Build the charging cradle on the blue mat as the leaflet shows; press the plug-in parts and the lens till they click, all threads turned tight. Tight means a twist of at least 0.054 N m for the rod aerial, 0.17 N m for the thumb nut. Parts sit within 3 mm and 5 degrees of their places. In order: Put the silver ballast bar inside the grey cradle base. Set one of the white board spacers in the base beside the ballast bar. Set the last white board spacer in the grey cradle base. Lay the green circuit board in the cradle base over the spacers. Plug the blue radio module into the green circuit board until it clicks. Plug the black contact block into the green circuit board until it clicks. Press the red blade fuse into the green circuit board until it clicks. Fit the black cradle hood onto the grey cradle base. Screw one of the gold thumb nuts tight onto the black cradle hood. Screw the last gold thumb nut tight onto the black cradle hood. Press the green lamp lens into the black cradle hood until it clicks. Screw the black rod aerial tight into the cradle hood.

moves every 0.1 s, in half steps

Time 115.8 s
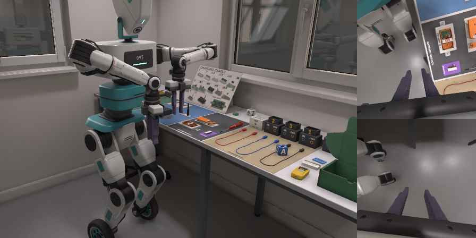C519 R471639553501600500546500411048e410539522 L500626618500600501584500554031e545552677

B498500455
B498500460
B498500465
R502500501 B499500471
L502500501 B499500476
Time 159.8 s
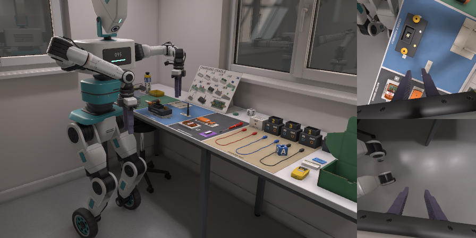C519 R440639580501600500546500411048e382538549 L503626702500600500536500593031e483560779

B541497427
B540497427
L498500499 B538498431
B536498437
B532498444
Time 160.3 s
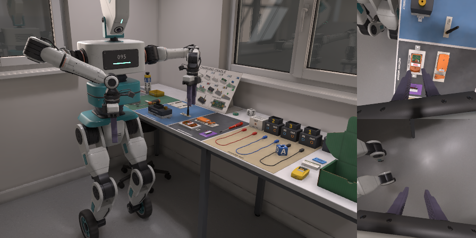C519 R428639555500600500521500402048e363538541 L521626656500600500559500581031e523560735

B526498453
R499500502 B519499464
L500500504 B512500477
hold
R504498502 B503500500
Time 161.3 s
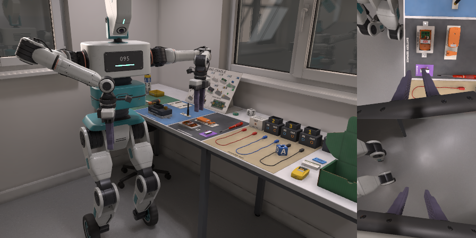C519 R430639537500600500514500401048e362539529 L530626631500600500565500576031e539560707

B540501510
B545501511
L502500501 B550501512
B554500513
B558500514
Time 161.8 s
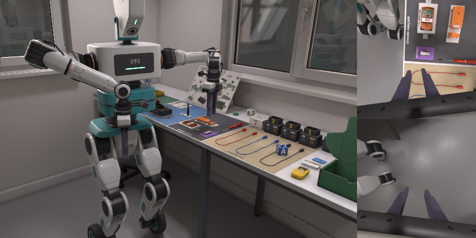C519 R451639515500600500518500402048e381539506 L546626614500600500561500579031e551560691

B561501515
B565501516
B567501516
B569501517
B570501517
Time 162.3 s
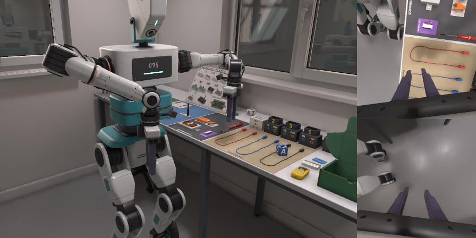C519 R480639487500600500525500403048e411539474 L569626592500600500556500583031e568560669

B571501517
B571501517
B571501517
B570501517
B568502517
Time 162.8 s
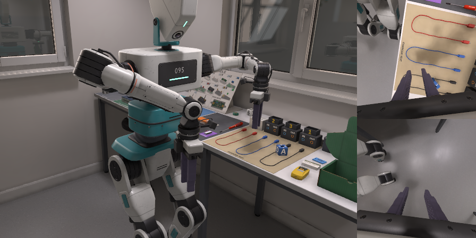C519 R512639459500600500531500405048e444539441 L594626569500600500550500586031e589560646

B565502516
B562501515
B559500514
B556500514
B551501513
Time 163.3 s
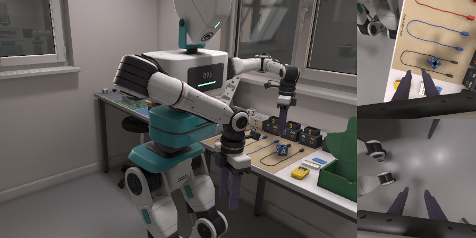C519 R541639437500600500536500407048e476539414 L617626552500600500545500589031e607560628

B546501511
B541500510
B536500509
B530500507
B523500505
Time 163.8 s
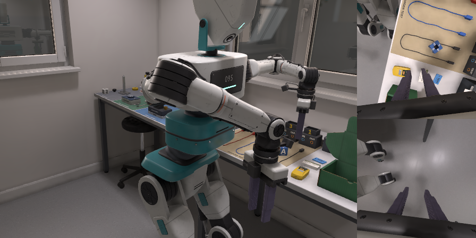C519 R560639425500600500540500408048e496539399 L632627542500600500542500591031e620560617

B517500504
B511500503
hold
hold
hold
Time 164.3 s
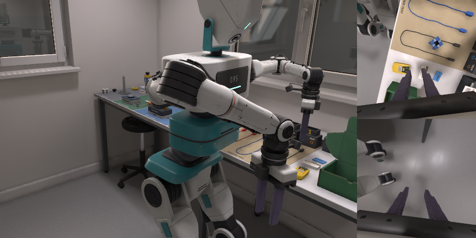C519 R563639423500600500540500408048e501539395 L634626540500600500542500591031e623560614

hold
hold
L511500518500480500500
L523500537500456500500
L535502556500434500500
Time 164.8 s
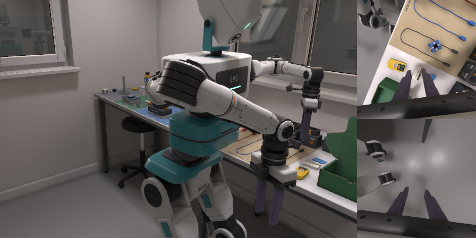C519 R563639423500600500540500408048e501539395 L638626546500600500520500598031e620562617

L545502570500418500500
L548502575500412500500
L549502574501410499500e456520528
L549502574501410499500e464520519
L548502575500412500500e468520514
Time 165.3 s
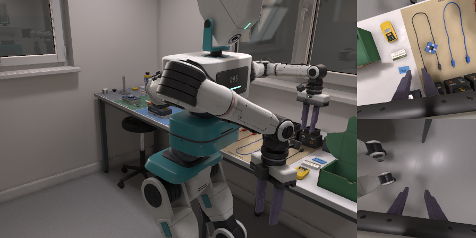C519 R563639422500600500540500408048e501539395 L651627566500600499439501579031e607567626

L548502575500412500500
L548504575503410500500
L548504575503410500500
L549502574501412499500e493508502
L549502574501412499500e497510500
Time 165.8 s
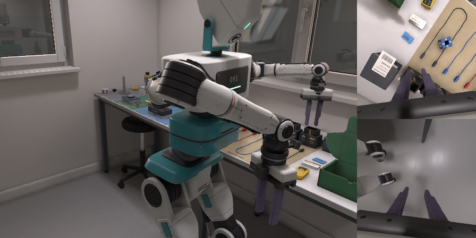C519 R563639422500600500540500408048e501539395 L664628587500600499400500505031e602569628

L548502573501412499500e501504499
L546502574501412499500e508496497
L548502575500412500500e512494495
L549502574500410500500e518494492
L548502573503410500500e524492489
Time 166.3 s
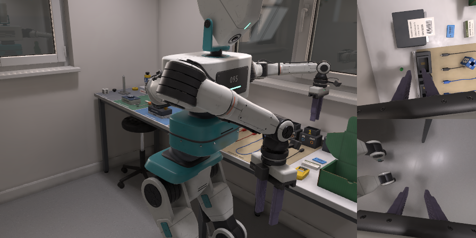C519 R563639423500600500540500408048e501539395 L677628608500600499431499427031e604569627

L545508570503412500500e525492487
L540516563501412499500e525494487
L534530549501412499500e522496488
L524546536501410499500
L515562522501410499500
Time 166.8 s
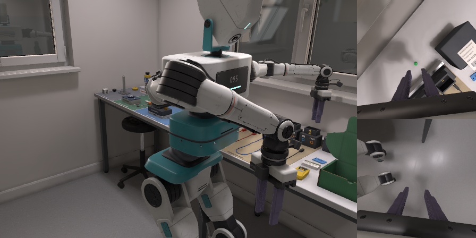C519 R563639422500600500540500408048e501539395 L686637622500600499511499401031e611567624

L506574511503416500500
L502570504501438499500
L503556500499462499500
L500530500500482500500
L500508500
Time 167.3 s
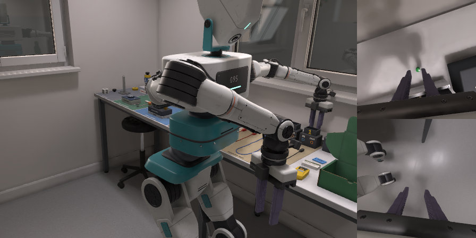C519 R563639423500600500540500408048e501539395 L687651623500600500551500414031e614566622

hold
hold
hold
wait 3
L501522496
L504542493
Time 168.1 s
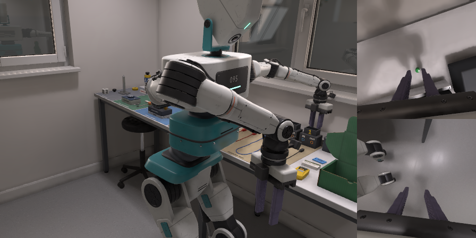C519 R563639423500600500540500408048e501539395 L687654623500600500550500413031e615566621

L505540494
L501528499499498499500
L499514501
L500504500
hold
L501500499500500500476
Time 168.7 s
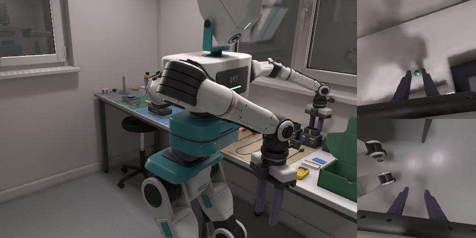C519 R563639422500600500540500408048e501539395 L687660622500600500551500414031e617565619

hold
Le503490500
hold
hold
hold
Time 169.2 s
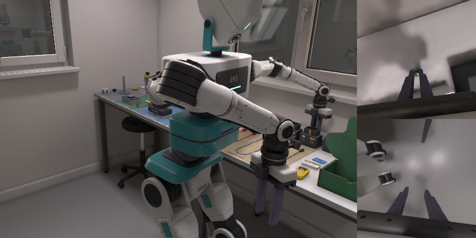C519 R563639422500600500540500408048e501539395 L687660622500600500551500414015e618564619

L500468500
L499434499
L490404496
L478390494
L454396482e445514531
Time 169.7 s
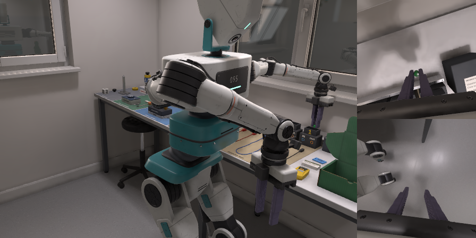C519 R563639422500600500540500408048e501539395 L685640621501600500551499414015e610564624

L431414472e439522531
L434440475e449516524
L452462481
L475484488
hold
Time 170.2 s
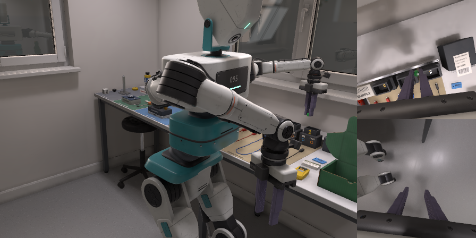C519 R563639422500600500540500408048e501539395 L672625616501600500551499414015e598568630

hold
L500500500
B499500501
B495500506
B487500515
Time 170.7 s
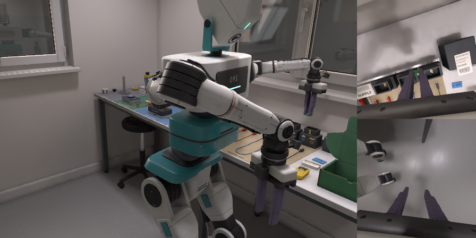C519 R563639423500600500541500409048e501539395 L671625617500600500552500414015e597568631

B478499527
L496500504 B469499538
R500498503 B461499548
L497500503 B454498556
B449497563
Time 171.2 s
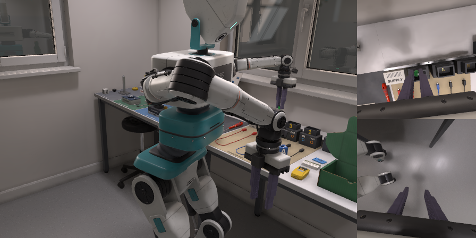C519 R564639443500600500555500416048e507539405 L639626651500600500564500423015e564568653

R500500500 B444496569
L498498501 B441496573
B439496576
B438495577
B439495576
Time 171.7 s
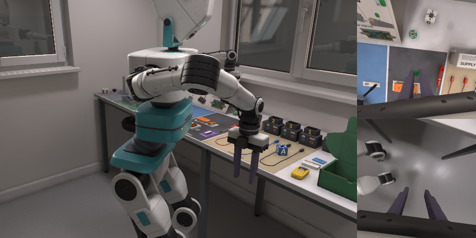C519 R557639477500600500576500435048e513539425 L570625698500600500583499445015e498568679

B441496573
L502500499503500501500 B445497569
B449497563
B455497556
B462498547
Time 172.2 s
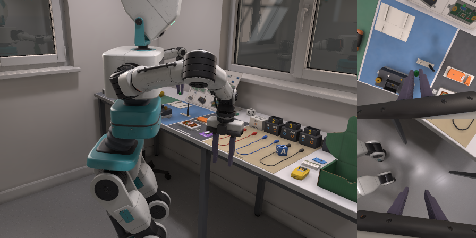C519 R542639505500600500590500457048e514539444 L499625722500600500595500468015e434568685

L502500498 B470499538
B478499528
R500502498 L504500500 B487500517
R500502496 L506500500 B495500506
hold
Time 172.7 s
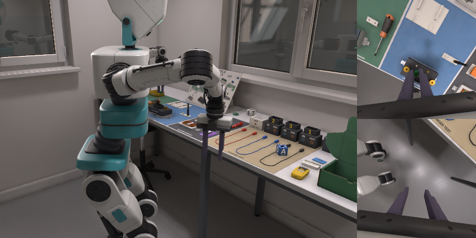C519 R535639513501600500594499465048e512539450 L472625726500600501597500477015e411568683

hold
hold
L498500500
hold
hold
E502500
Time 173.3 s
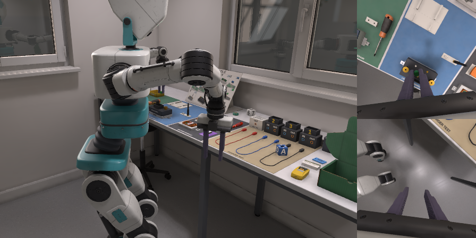C519 R536639513500600500594500465048e512539449 L473625726500600501597500477015e412568683

E517499
E545497
E578494
E608492
E631490
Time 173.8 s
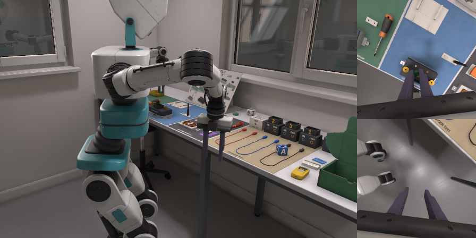C519 R536639513500600500594500465048e512539449 L473625726500600501597500477015e412568683

E643489
E644489
E633490
E611492
E579494
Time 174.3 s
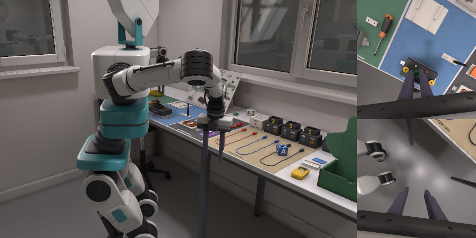C519 R536639513500600500594500465048e512539449 L473625726500600501597500477015e412568683

E545497
hold
hold
hold
hold
hold
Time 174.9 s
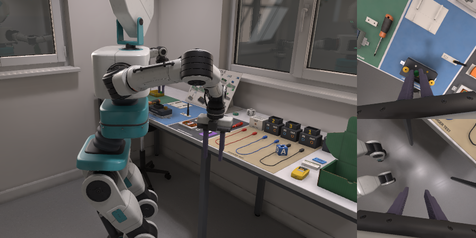C519 R536639513500600500594500465048e512539449 L473625726500600501597500477015e412568683

hold
L500510500500516500500
L501520502500536500500
L501532502500556500500
L501540502500570500500
